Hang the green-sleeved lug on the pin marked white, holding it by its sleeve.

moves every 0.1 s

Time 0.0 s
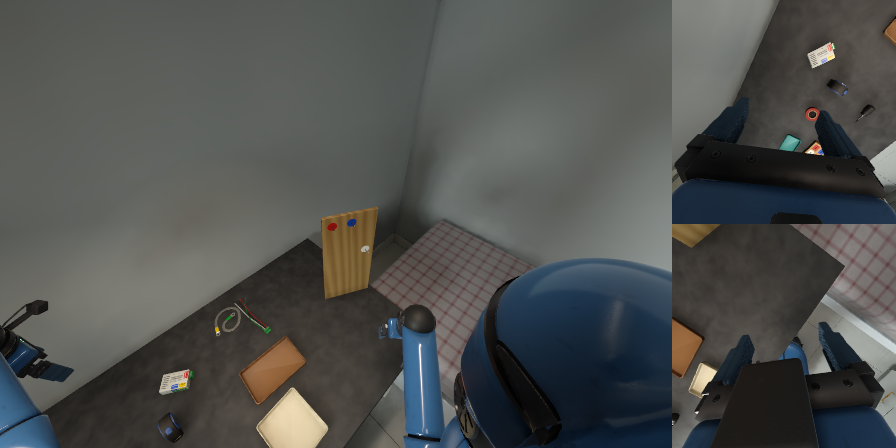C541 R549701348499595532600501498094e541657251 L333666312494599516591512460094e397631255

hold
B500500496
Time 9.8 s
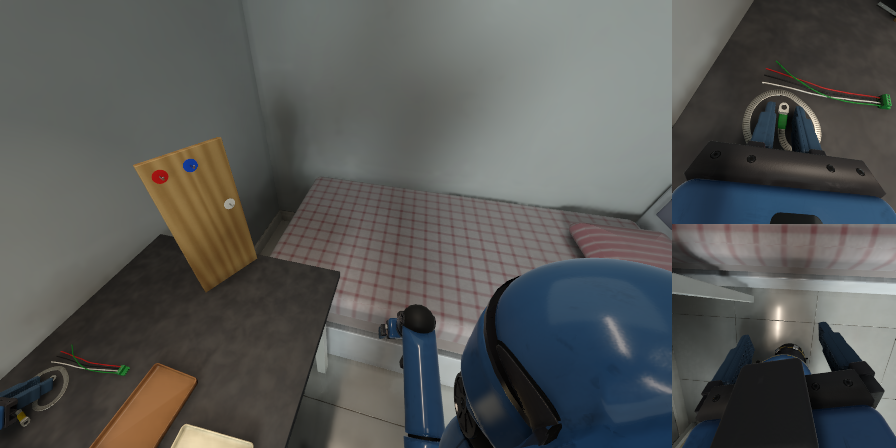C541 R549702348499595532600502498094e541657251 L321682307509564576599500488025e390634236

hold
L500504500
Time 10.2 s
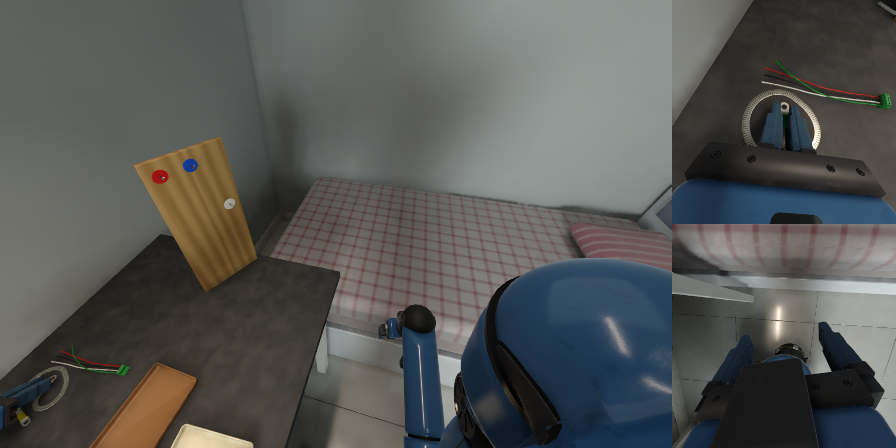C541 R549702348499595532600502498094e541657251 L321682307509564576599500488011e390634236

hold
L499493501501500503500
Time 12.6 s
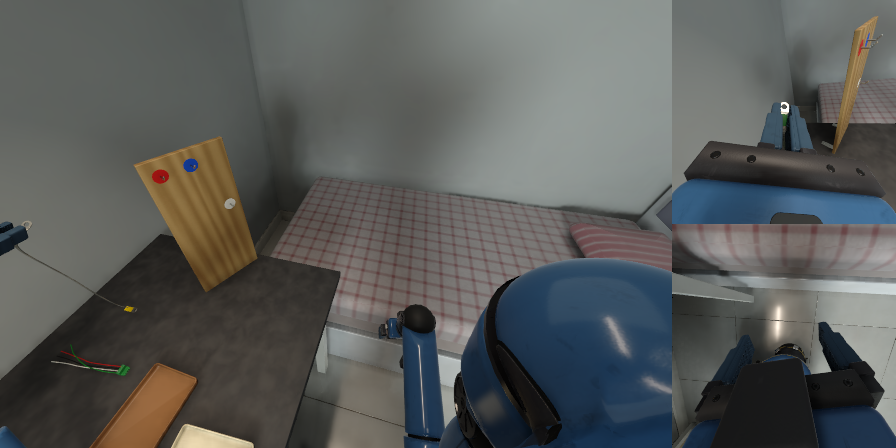C541 R549702348499595532600501498094e541657251 L355583341505514599593537490011e397632251

L529484515518503506500
L530485514519502505500
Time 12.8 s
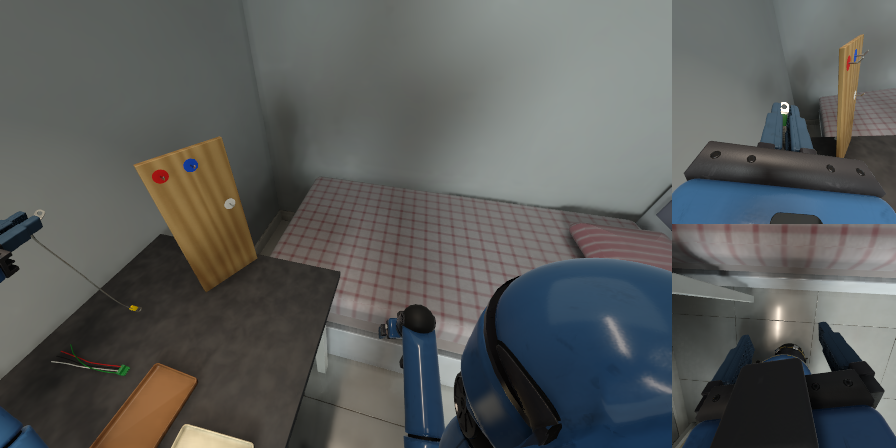C541 R549702348499595532600501498094e541657251 L361579345507501600591542494011e401636252

L532487514519502503500
L534489514518501501500
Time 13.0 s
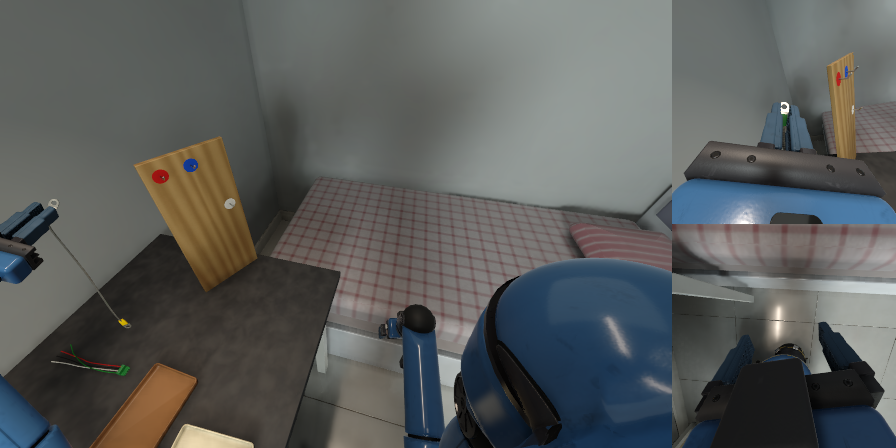C541 R549702348499595532600501498094e541657251 L366577347508490599590544498011e407639252

L535489514519500500500
L536491514519499499500
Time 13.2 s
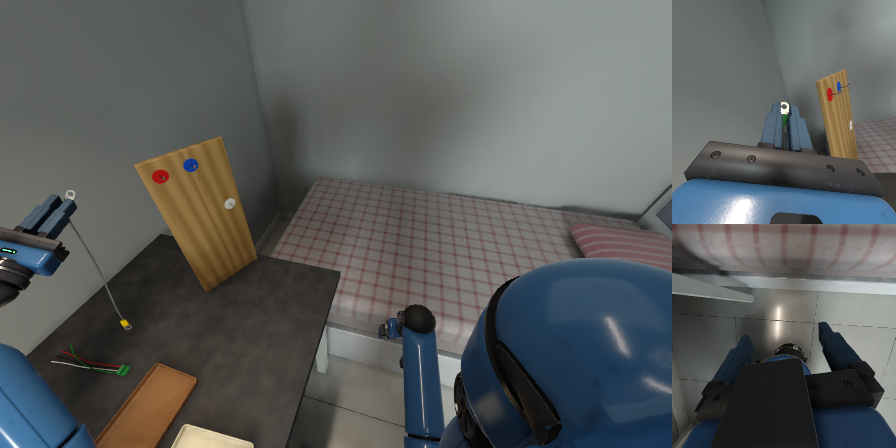C541 R549702348499595532600501498094e541657251 L376573351508473596589545505011e413642252

L537493514518498497500
L539494514517497494500
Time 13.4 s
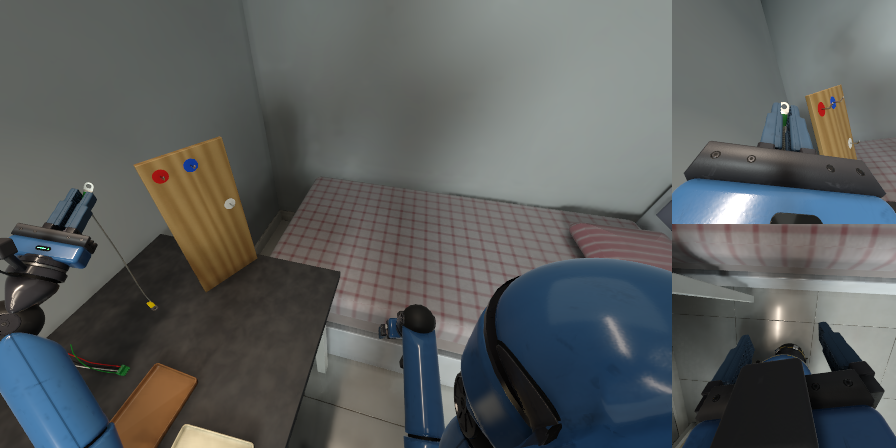C541 R549702348499595532600501498094e541657251 L384572354506460591590542512011e419645251

L541496514517496492500
L542499515515494491500
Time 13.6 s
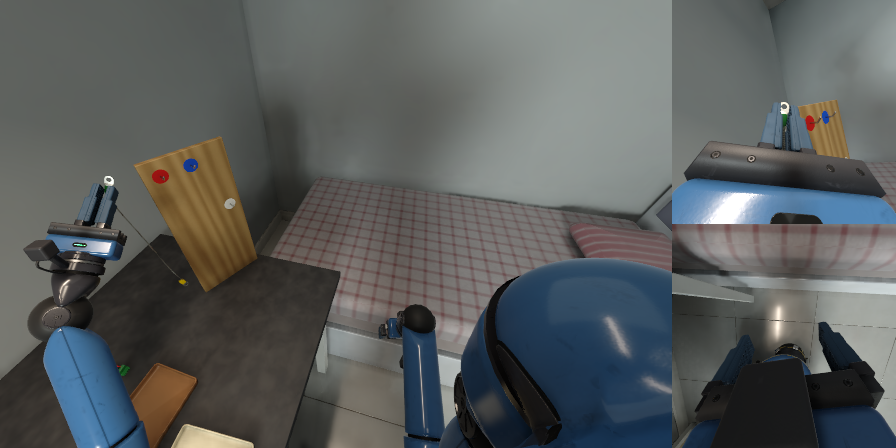C541 R549702348499595532600501498094e541657251 L393571358501448585592534520011e427647251

L543501516511492489500
L543503517508492487500
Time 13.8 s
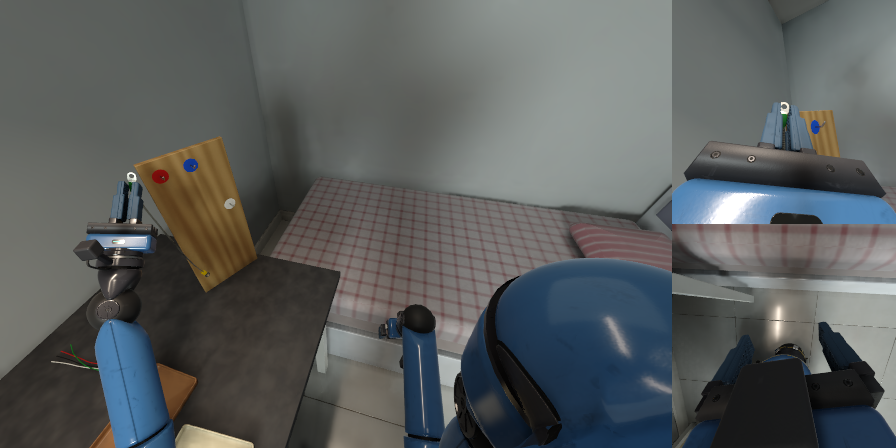C541 R549702348499595532600501498094e541657251 L400571361494442581593527526011e433649252

L543504517505491486500
L543508519501491485500
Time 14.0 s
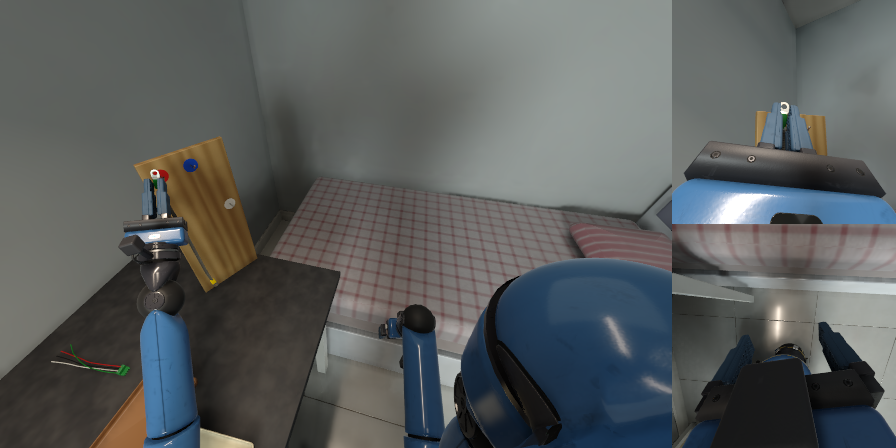C541 R549702348499595532600501498094e541657251 L413572365479439577593513535011e440649253

L542513521496491485500
L540517522491491486500
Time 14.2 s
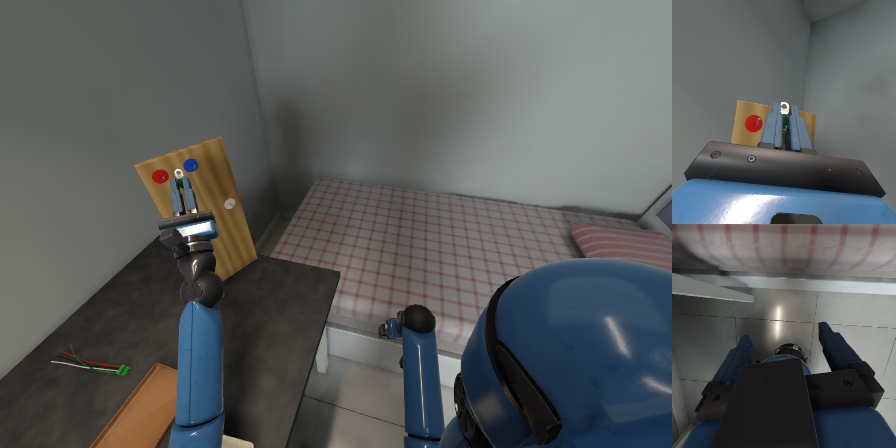C541 R549702348499595532600501498094e541657251 L422575370467444576591503541011e446648256

L538520522489492488500
L534523521487493490500
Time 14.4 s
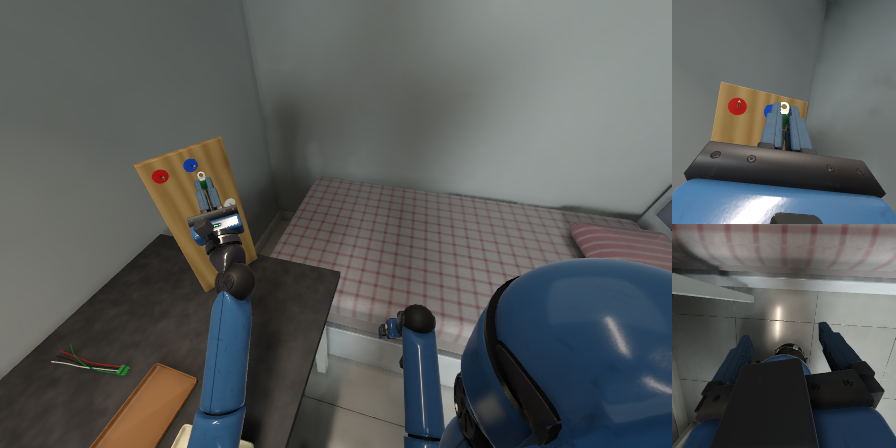C541 R549702348499595532600501498094e541657250 L431580375458454578588498547011e451646260

L529526520485493491500
L522529519483493493500
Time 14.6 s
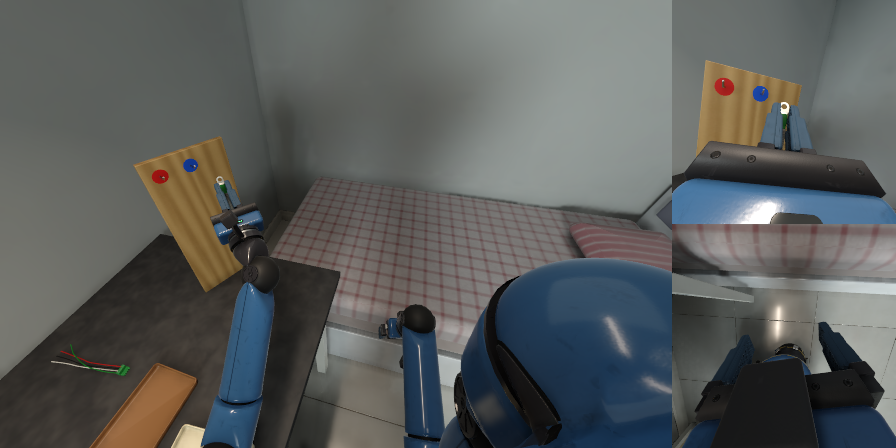C541 R549702348499595532600501498094e541657250 L437585380451466580585498552011e456644263

L516532517483494495500
L508534514483494496500
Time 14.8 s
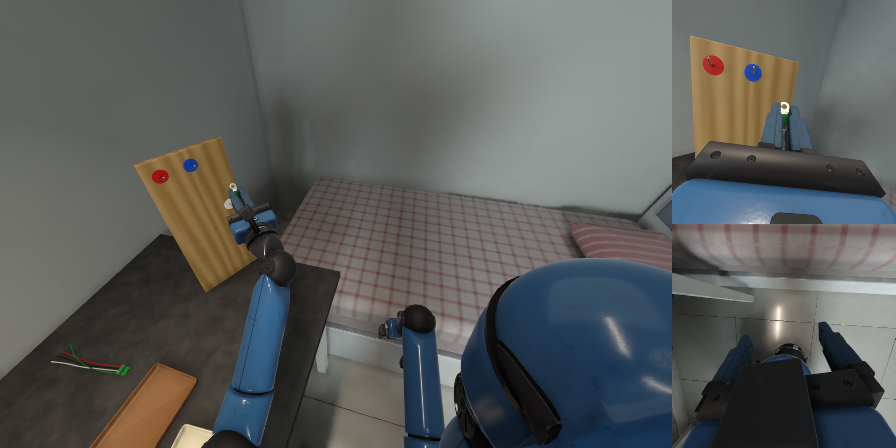C541 R549702348499595532600501498094e541657250 L441593384445479581583501556011e459641266

L501535512483493497500
L496534510484493498500
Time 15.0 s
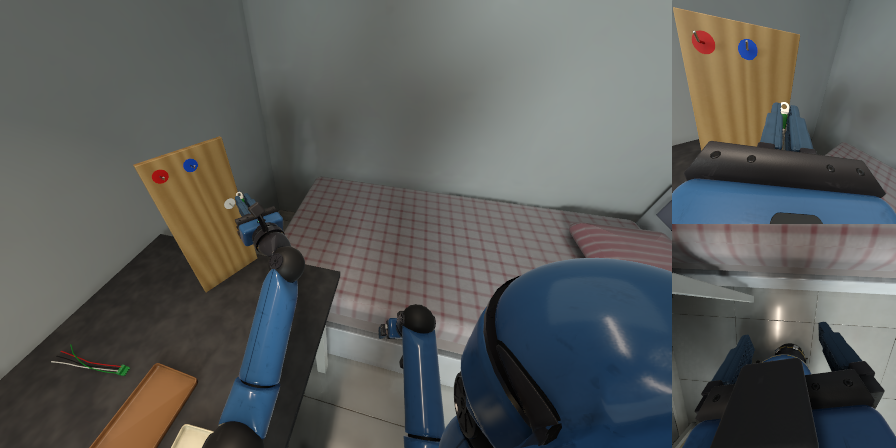C541 R549702348499595532600501498094e541657251 L442601386441491580580507560011e461639268

L493531507485494498500
L493524505489495498500
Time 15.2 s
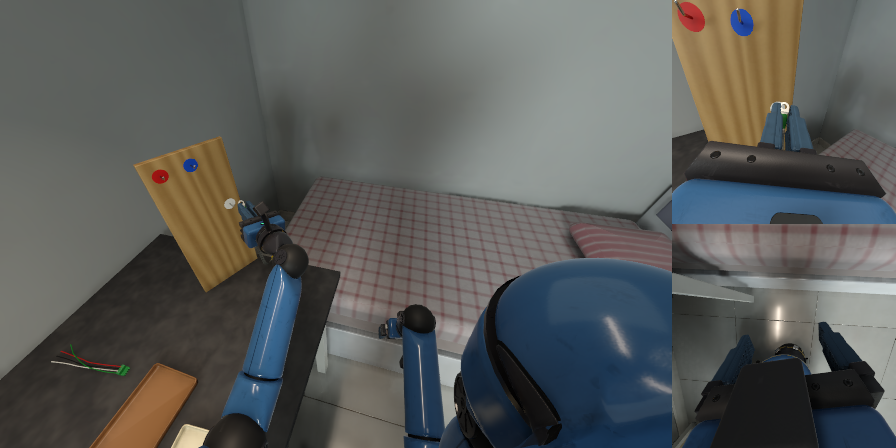C541 R549702348499595532600501498094e541657250 L440608388437501578577513562011e461638270

L494517503492496499500
L497509501
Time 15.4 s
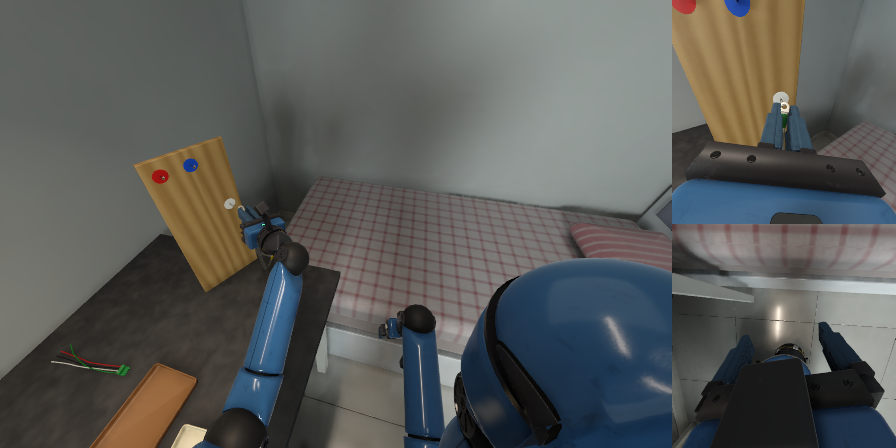C541 R549702348499595532600501498094e541657250 L439612389434506575575517564011e461637272

hold
hold
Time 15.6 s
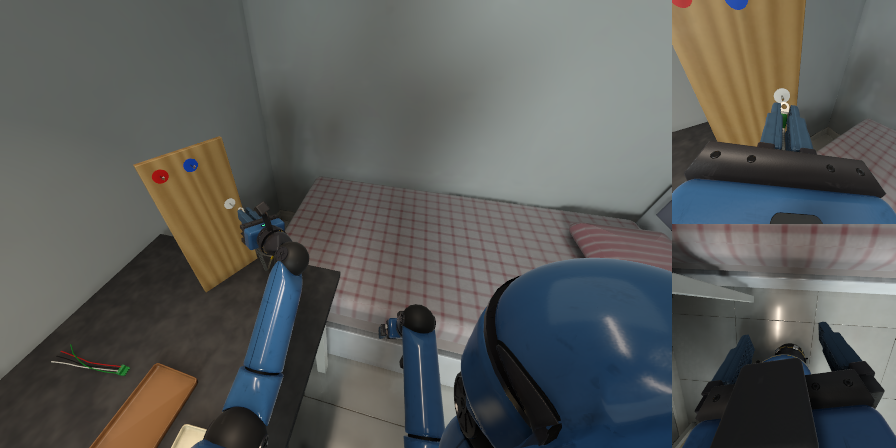C541 R549702348499595532600501498094e541657250 L439613389434507575575517564011e461637272

hold
hold
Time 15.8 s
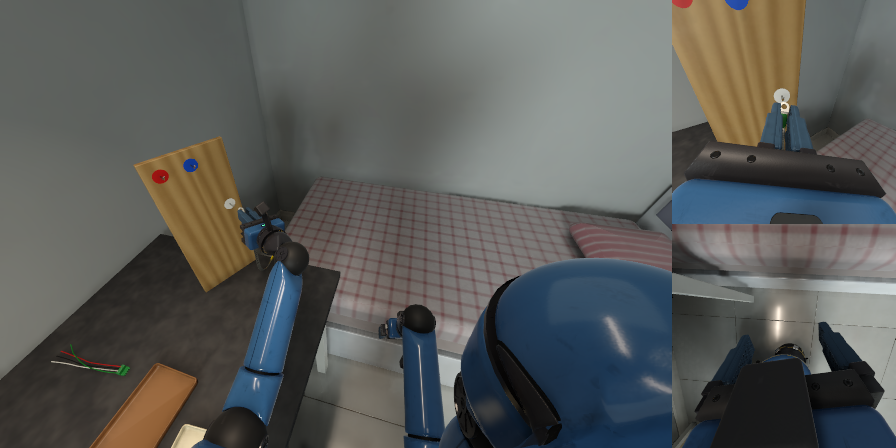C541 R549702348499595532600501498094e541657251 L439613389434507575575517564011e461637272

hold
hold
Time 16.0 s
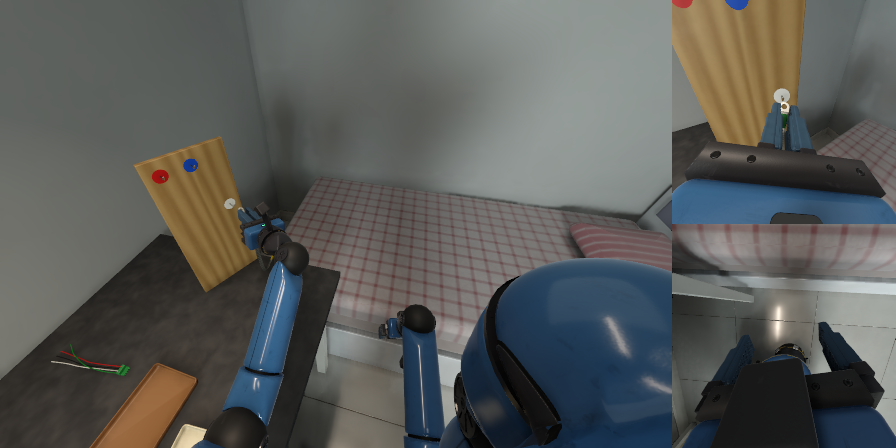C541 R549702348499595532600501498094e541657250 L439613389434507575575517564011e461637272

hold
hold
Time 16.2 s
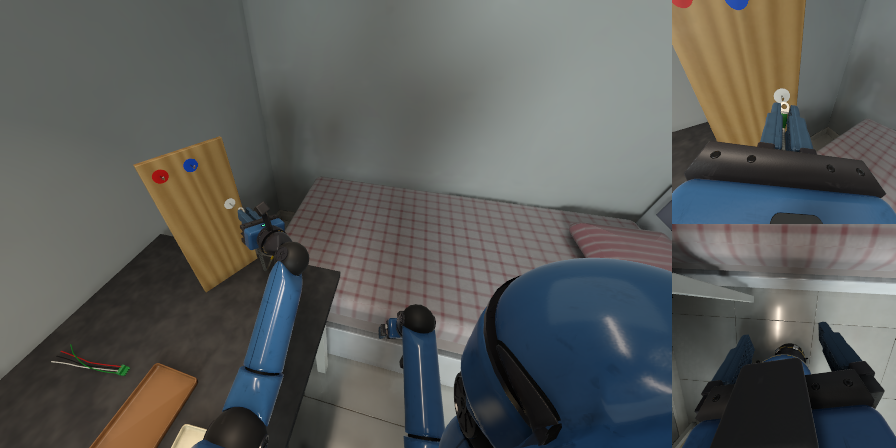C541 R549702348499595532600501498094e541657250 L439613389434507575575517564011e461637272

hold
hold
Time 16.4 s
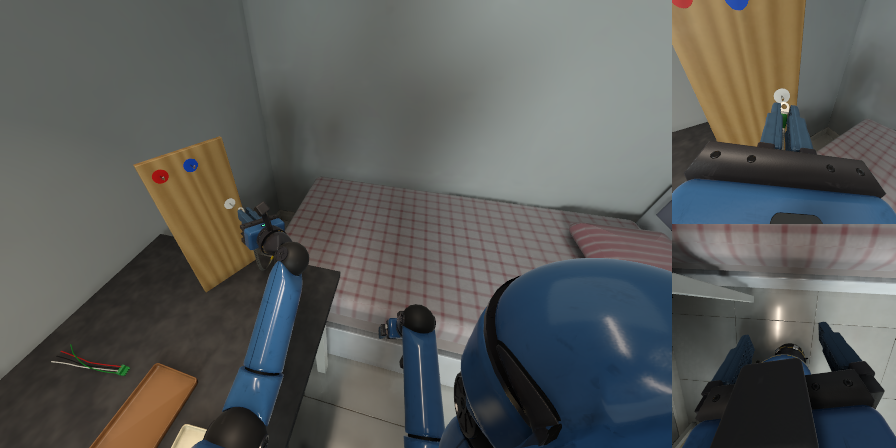C541 R549702348499595532600501498094e541657251 L439613389434507575575517564011e461637272

hold
hold
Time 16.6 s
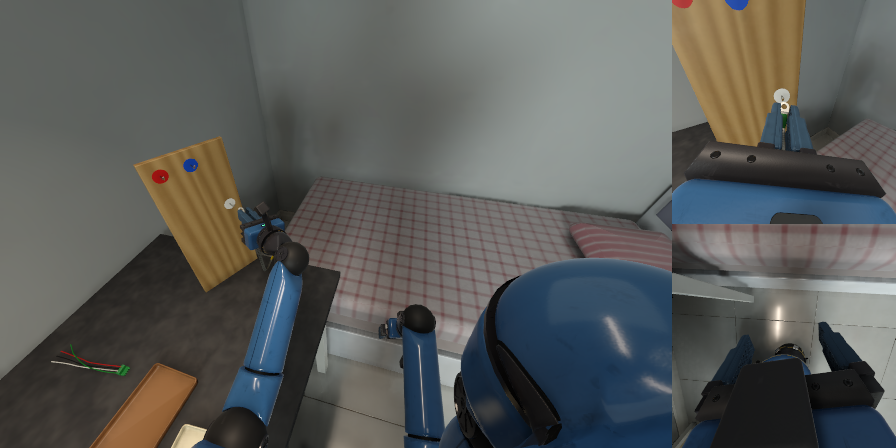C541 R549702348499595532600501498094e541657250 L439613389434507575575517564011e461637272

hold
hold
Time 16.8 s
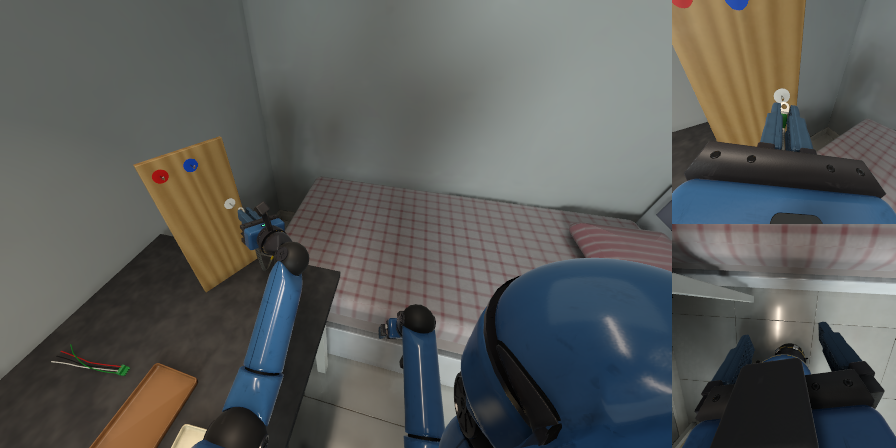C541 R549702348499595532600501498094e541657251 L439613389434507575575517564011e461637272

hold
hold
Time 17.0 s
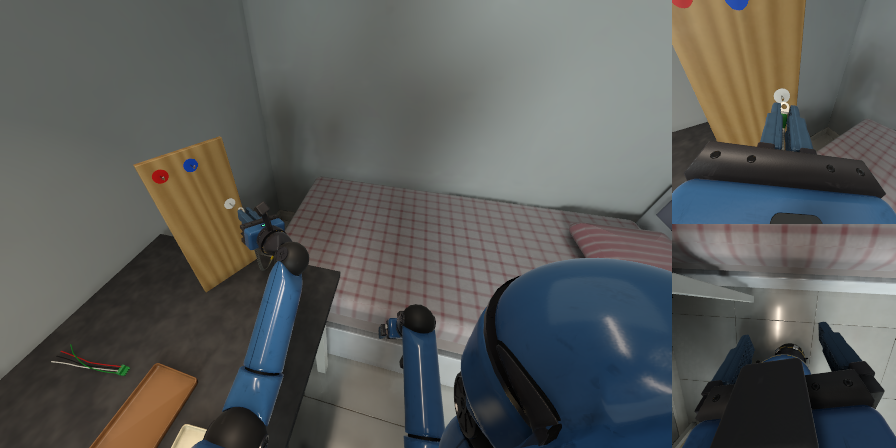C541 R549702348499595532600501498094e541657251 L439613389434507575575517564011e461637272

hold
hold
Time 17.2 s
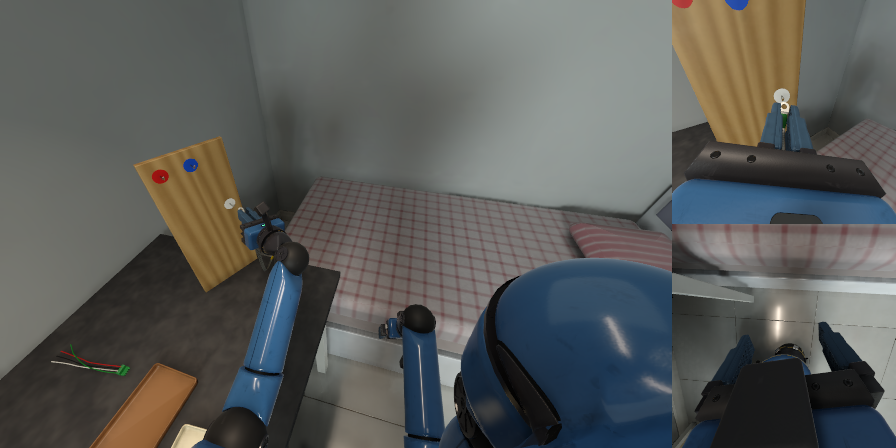C541 R549702348499595532600501498094e541657250 L439613389434507575575517564011e461637272

hold
hold
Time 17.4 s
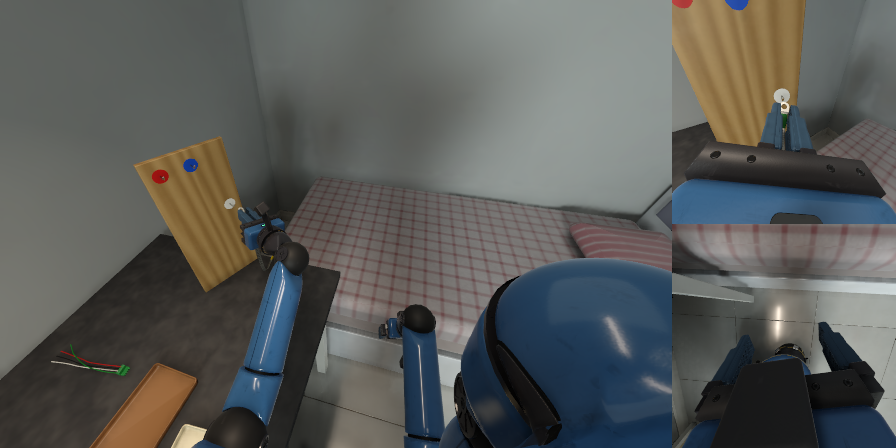C541 R549702348499595532600501498094e541657251 L439613389434507575575517564011e461637272

hold
hold
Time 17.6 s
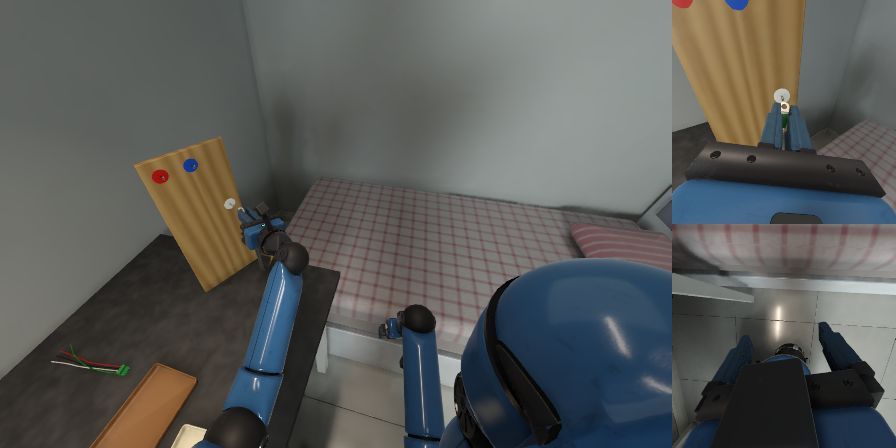C541 R549702348499595532600501498094e541657250 L439613389434507575575517564011e461637272

L497500502502500503500
L495501505505501505500
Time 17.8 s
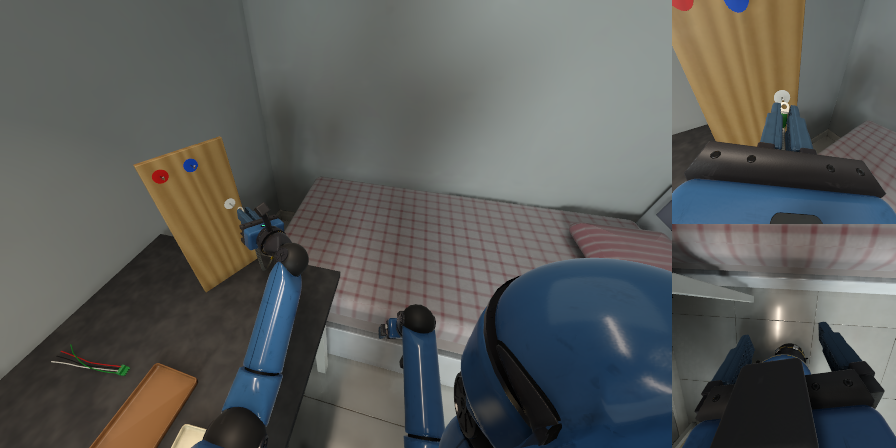C541 R549702348499595532600501498094e541657251 L438613390434503575574518564011e461637272

L492501508509502507500
L490501509511502509500
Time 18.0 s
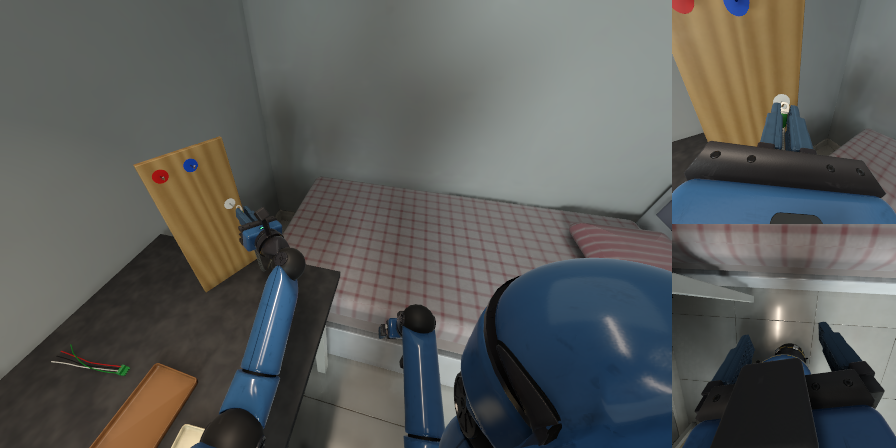C541 R549702348499595532600501498094e541657251 L436613392435493576574517565011e460637271

L491502509511502509500
L492502509509502508500
